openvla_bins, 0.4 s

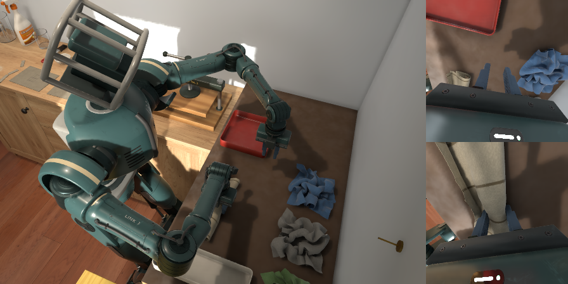R 18 233 1134, -1 67 75, 92 30 -25, 34. L 208 42 1174, 0 66 75, 93 28 -25, 30. Base. Camera 1017, 1 -66 -75

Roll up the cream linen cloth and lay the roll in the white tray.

128 128 128 128 128 128 64 128 128 128 128 128 128 70 128 128 128
